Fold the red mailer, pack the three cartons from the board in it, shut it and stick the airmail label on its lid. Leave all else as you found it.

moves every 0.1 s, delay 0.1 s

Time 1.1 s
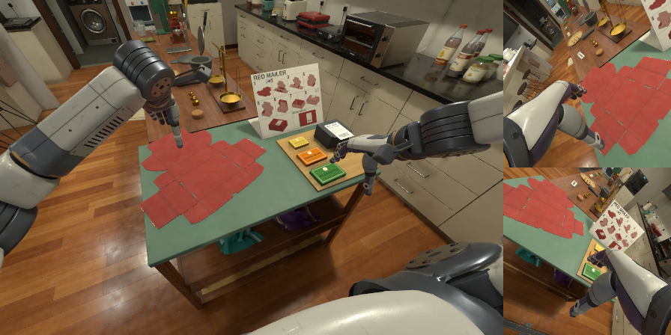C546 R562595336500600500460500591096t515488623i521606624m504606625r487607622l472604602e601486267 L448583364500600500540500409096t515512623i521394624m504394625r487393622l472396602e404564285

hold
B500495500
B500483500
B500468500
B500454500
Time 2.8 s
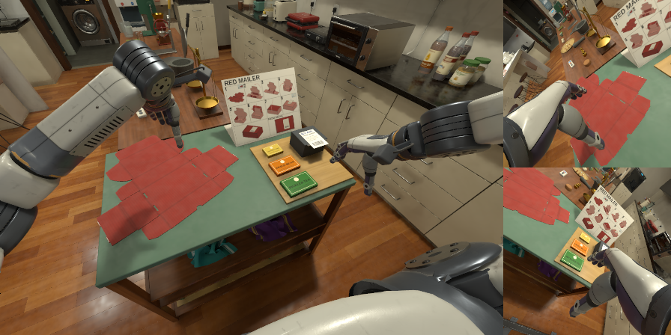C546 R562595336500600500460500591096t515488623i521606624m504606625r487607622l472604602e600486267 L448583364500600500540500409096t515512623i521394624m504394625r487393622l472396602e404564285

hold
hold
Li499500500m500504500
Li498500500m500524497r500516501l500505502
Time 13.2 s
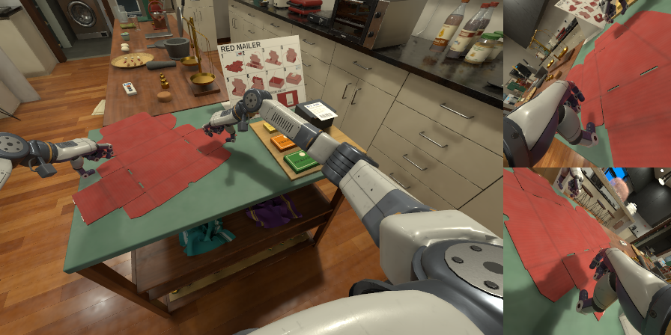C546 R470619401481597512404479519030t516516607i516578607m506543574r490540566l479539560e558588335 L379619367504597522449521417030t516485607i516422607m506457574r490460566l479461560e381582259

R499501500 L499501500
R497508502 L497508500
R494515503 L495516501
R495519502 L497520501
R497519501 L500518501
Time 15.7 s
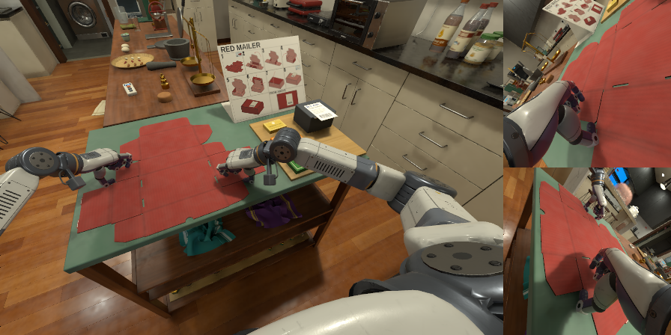C546 R487626359482597513404479518030t516516607i516578607m506543574r490540566l479539560e594594318 L393626364503597522449520417031t517485607i516422607m506457574r490460566l479461560e380587253

R500502499 L501504500t502500500
R503491499t504497500 L497493501
R505479502 L493483503501501500500
R501479512501499501500t499500500 L492483506504508503500t499500500
R493490522502497500500t497501499 L494492508505514506500
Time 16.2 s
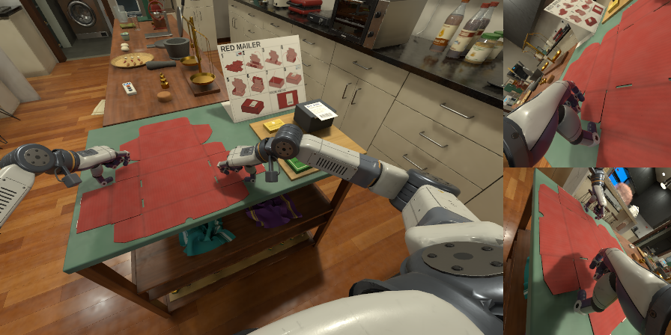C546 R488622358482598512404479519032t519514608i516578607m506543574r490540566l479539560e595592318 L391623364503597522448520417031t518485607i516422607m506457574r490460566l479461560e380586253

R485498534502496500500t497502499 L496499507504511505500t498499500
R480502542502496500500
R478502548503495500500t499500500
R477501551503495500500
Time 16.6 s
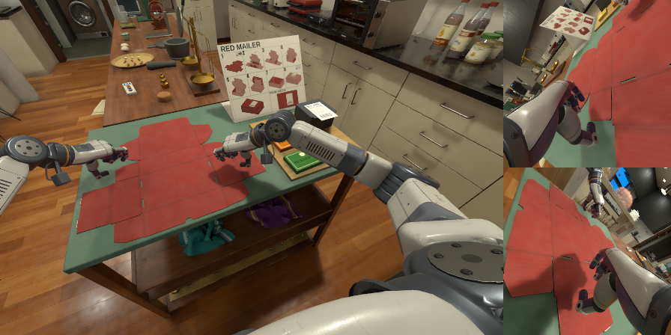C546 R483620372481597514403479513030t516516607i516578607m506543574r490540566l479539560e585593324 L389621366500596527436521426030t516484607i516422607m506457574r490460566l479461560e382585257

R477501552503495499500
R478502548503495499500
R481502539503496500500
R486501531503498500500
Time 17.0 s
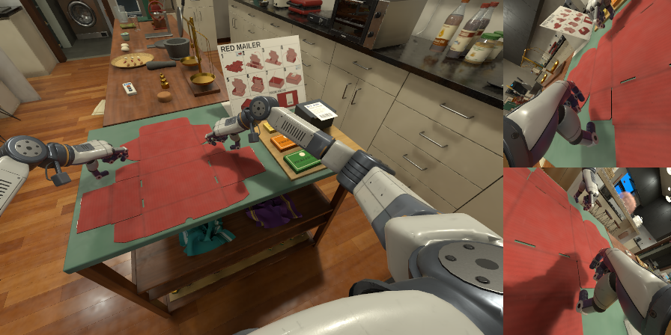C546 R473621393480597516402480504031t516515607i516578607m506543574r490540566l479539560e565591332 L389621366500596527436521426030t516484607i516422607m506457574r490460566l479461560e382585257

R493500518502499500500
hold
hold
hold
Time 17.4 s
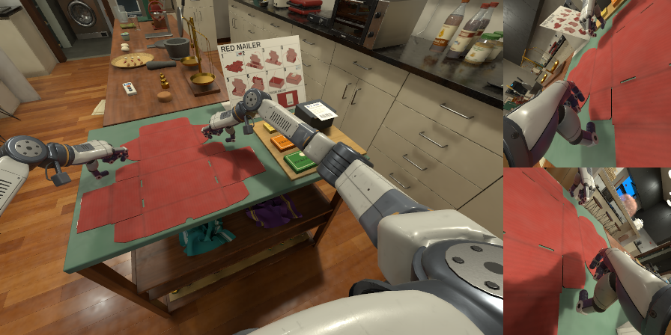C546 R469621402480596517402479501031t516515607i516578607m506543574r490540566l479539560e555588335 L389621366500596527436521426030t516484607i516422607m506457574r490460566l479461560e382585257

R500508500 L501508500
R499515500 L501516500
R498515500 L501516500
R498510500 L502510501
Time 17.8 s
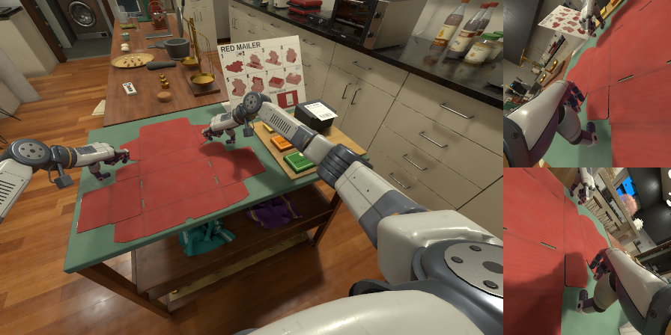C546 R469624402480596518402479502031t516515607i516578607m506543574r490540566l479539560e555589335 L390624366500596527436521426030t516484607i516422607m506457574r490460566l479461560e382586257

R496504498 L504504501
R495501497 L506502502
R493502497 L507502503t500501500
R494501498t501500500 L506502503
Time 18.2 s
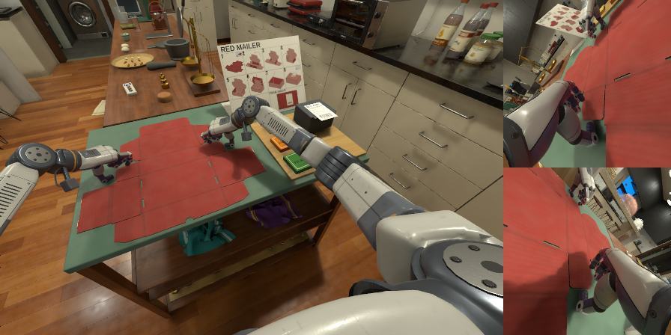C546 R468626401480596518402479502030t515515607i516578607m506543574r490540566l479539560e554590334 L391626367500596527436521426030t516484607i516422607m506457574r490460566l479461560e383587258

R496500499 L504501502
L503500502
R497498499 L503499502t502499499
R497496499t502502499 L504497502
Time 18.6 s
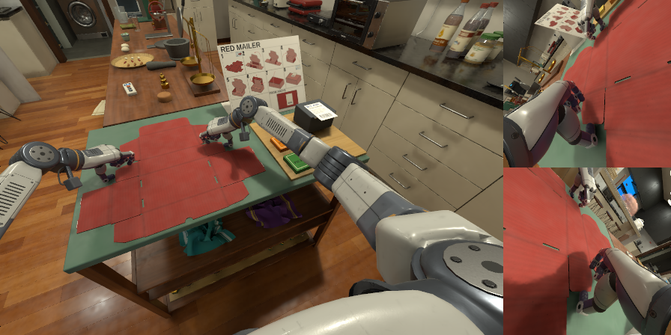C546 R466626401480596518402479502031t515514607i516578607m506543574r490540566l479539560e553590334 L392626367500596527436521426031t514486607i516422607m506457574r490460566l479461560e383587258

R496494499 L505494502
R495493498 L505492502t503498499
R494491497 L506491502
R494490496t503504498e501494503 L508491503t503497499
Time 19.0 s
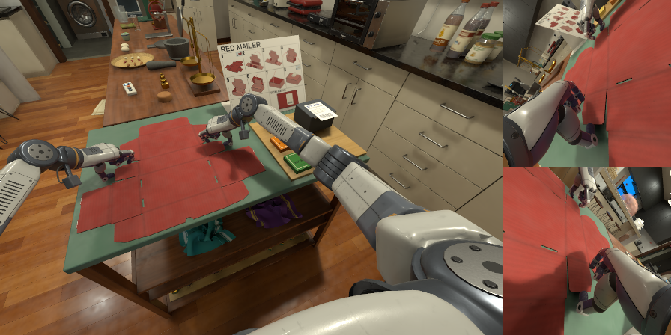C546 R466624401480596518402480502032t515514608i516578607m506543574r490540566l479539560e553590335 L392624367500596527436521426032t514486608i516422607m506457574r490460566l479461560e383586258

R493489496 L509490503
R491489496t504504498 L509488504t504496498
R490488495 L510487504
R490489495 L511488505t505496498
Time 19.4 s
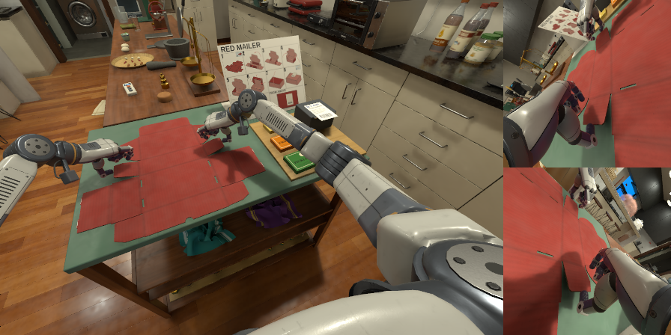C546 R465620401480596518402480502031t514515608i516578607m506543574r490540566l479539560e554587336 L393620368500596527436520426032t514486608i516422607m506457574r490460566l479461560e382585259

R492494496t505503498 L509494504
hold
hold
R495504498 Lt505498499
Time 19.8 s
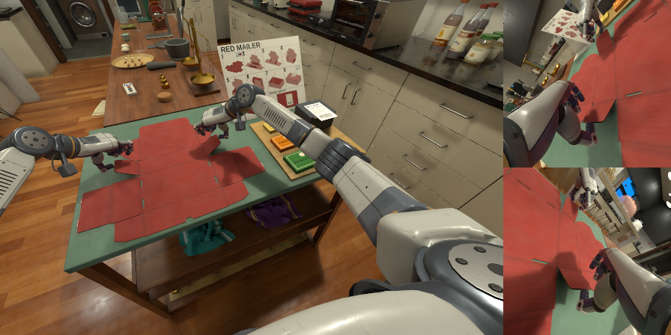C546 R464616400480596518402480501028t515518606i516578607m506543574r490540566l479539560e553586337 L394616369500596527436521426029t515483607i516422607m506457574r490460566l479461560e382583260

hold
R494502498t505499500 L506502503t505499499e499498501
R491499496 L510498504
R488496495t505499500 L513495506t505500499
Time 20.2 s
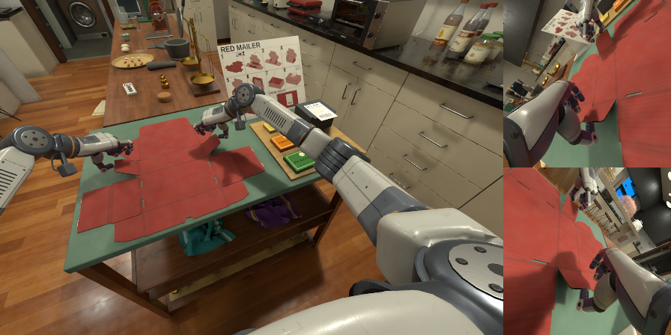C546 R464615400480596518402480501028t516518606i516578607m506543574r490540566l479539560e553586337 L394615369500596527436521426029t516483606i516422607m506457574r490460566l479461560e382582260

R486496494t505499500 L515496507
R484497493 L516497507
R483499492 L517499508t504502500
R483502492t505498500 L518502508
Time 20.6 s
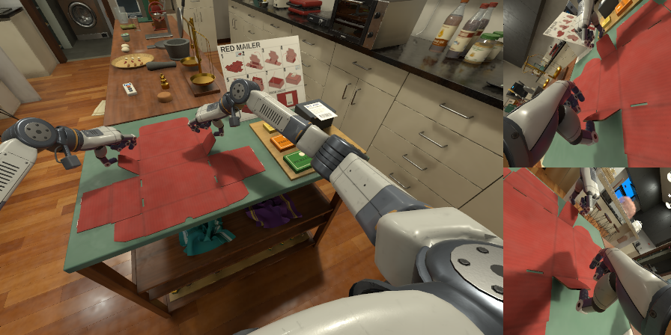C546 R459611398480596518402479501029t516517607i516578607m506543574r490540566l479539560e550584338 L399611371500596527436521426027t516482606i516422607m506457574r490460566l479461560e382580262

R483505492t504498500 L517505507t503504500
R484508493 L516508507t503504501
R486512494t505497500 L514512506t503505501
R487514495t505496501 L513514506
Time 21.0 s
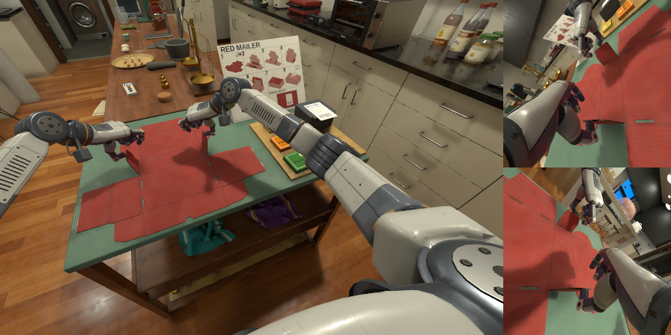C546 R453608396480596518402479501028t516518606i516578607m506543574r490540566l479539560e546583338 L405608374500596527436521426027t516481606i516422607m506457574r490460566l479461560e384580265

R488517495t505494501 L512517506t504507501
R488518496498502500500 L511519507499498498500
R488518498495507501500t503491501 L510519508498493496500t503510501
R485507498494511504500t500497500 L511510509498489493500t500505500
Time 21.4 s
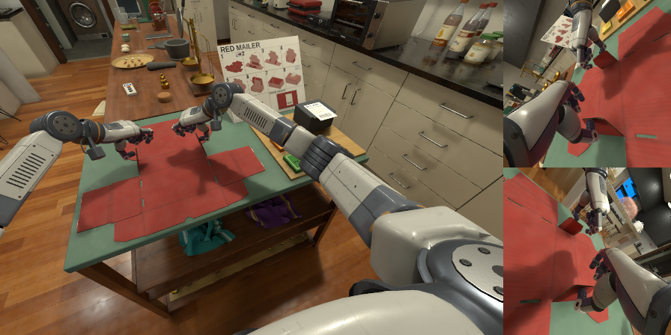C546 R448612393481597517402480502031t520514607i516578607m506543574r490540566l479539560e543585337 L410612376500597526437520425030t519484607i516422607m506457574r490460566l479461560e387581267

R487506496493512504500t498498499 L511506507498488492500
R489509497493512505500t498500499 L510509506499488491500t498500499
R490513499493512505500t498501499 L508512507499488491500
R492514500493512505500t498501499 L506514506499488492500t498499499
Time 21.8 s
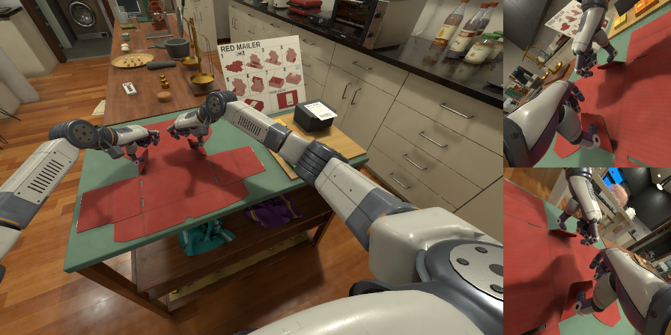C546 R442616391477597511405475521033t519512608i516578607m506543574r490540566l479539560e541587336 L415616379507597524453524415034t518488608i516422607m506457574r490460566l479461560e390584268

R494513501494511505500t498501499e501506497 L504513505500489493500t499498499
R497512501495510504500t498501499e502506497 L501512503500490493500t499498499
R499512501495509504500 L500512502500491494500
R499510501497507504500 L499510501500493495500
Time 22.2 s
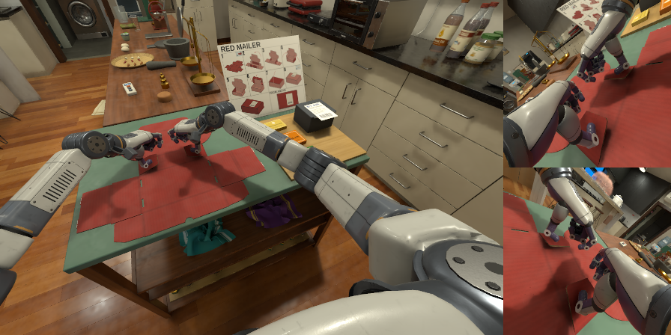C546 R440621391472596506412472538031t516515607i516578607m506543574r490540566l479539560e541591334 L417621381515596525470528409031t516486607i516422607m506457574r490460566l479461560e391588267

Rt500500499 Lt499499499
hold
hold
R506484503501496498500 L494484498500504502500e493488500
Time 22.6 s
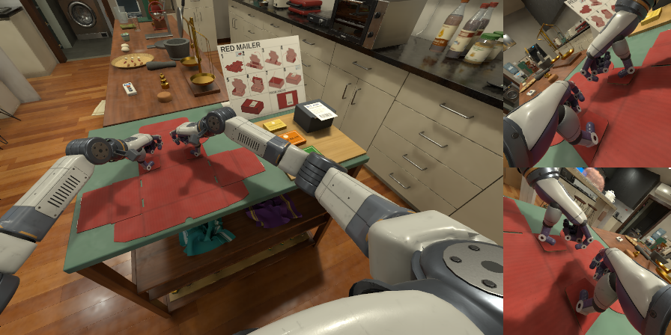C546 R439623391469595505416470545030t515516607i516578607m506543574r490540566l479539560e541593333 L417623381517595526477529407030t515484607i516422607m506457574r490460566l479461560e391590266

R513466505503492496500 L487466494499508505500
R520456506505488495500 L482457489499512508500t501501500
R526461503506486493500 L482460483499514509500
R533471499507488493500t500499500 L480471475500512510500
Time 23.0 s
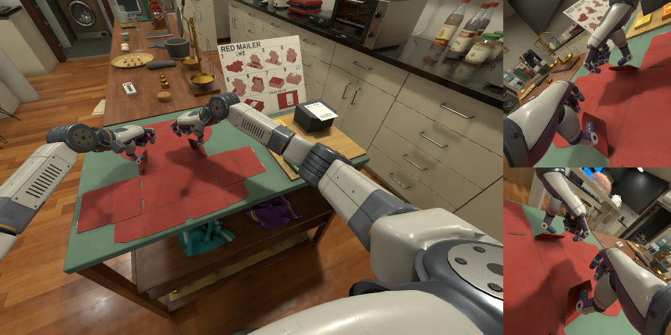C546 R444612393473596506410473535030t516516607i516578607m506543574r490540566l479539560e544587336 L413612378513596523466526410029t515484607i516422607m506457574r490460566l479461560e388583266

R537484492508490494500 L481484467501510510500
R538495480507491496500 L489494458502508508500
R537501469505492497500 L499501452502508505500
R538506459504492498500 L506506445502509504500e476505452
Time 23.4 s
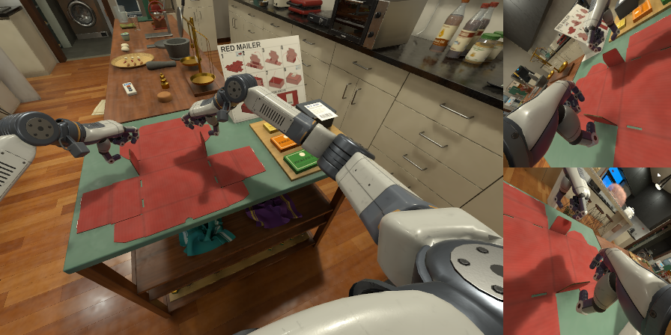C546 R460604389480597513404478517031t516515607i516578607m506543574r490540566l479539560e557584336 L405604365503597523449522417030t516484607i516422607m506457574r490460566l479461560e379579256

R538509454504491499500e554508483 L509508441502509504500e478502448
R539514452503492500500 L510514439501507503500e481502445
R538519453502495500500 L509520441501505501500
R534526458500497500500 L508526447500503500500
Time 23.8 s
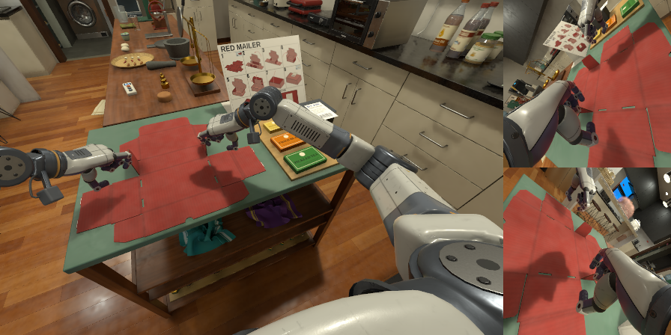C546 R476607371480596518402479504031t516515607i516578607m506543574r490540566l479539560e580588330 L408607340499596527438521424030t516484607i516422607m506457574r490460566l479461560e369581234

R530529464 L507528454
R525527471 L506526463
R519521477 L504521470
R511512487 L502512483
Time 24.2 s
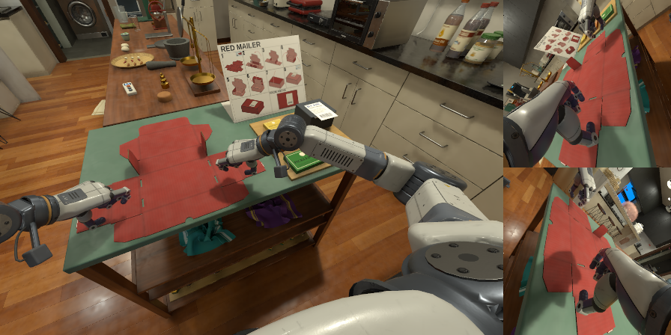C546 R489618355479596518402479501031t516515607i516578607m506543574r490540566l479539560e597589319 L411618320500596527436521426030t516484607i516422607m506457574r490460566l479461560e366580214

hold
R500501500
L500501501
hold
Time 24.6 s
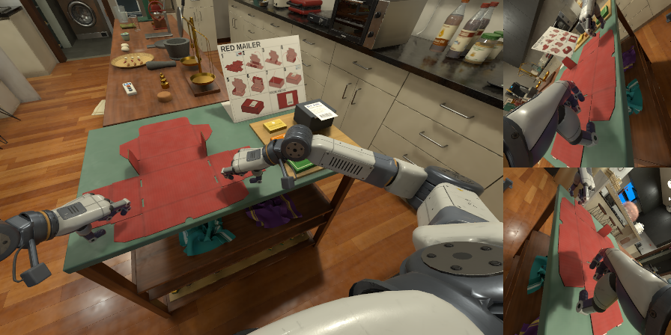C546 R492621352479596518402479501031t516515607i516578607m506543574r490540566l479539560e601588316 L412621316500596527436521426030t516484607i516422607m506457574r490460566l479461560e366580210

hold
R499508500 L499508500
R498515500 L499515501
R497515499 L501515501
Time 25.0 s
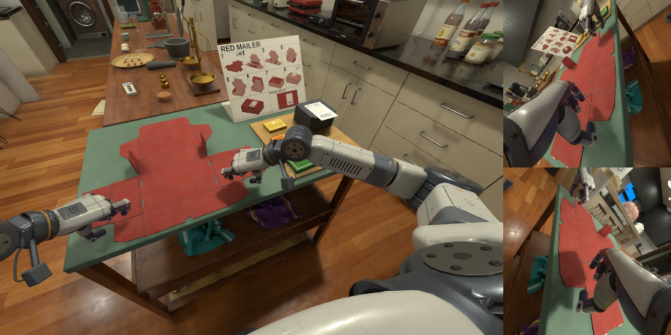C546 R492622352480596517402479501031t516515607i516578607m506543574r490540566l479539560e601589316 L412622316500596527436521426030t516484607i516422607m506457574r490460566l479461560e366580210

R497509499 L502509501
R496504498 L504505501
R495502497 L505502502
R494502497t501500500 L507502503500501500500
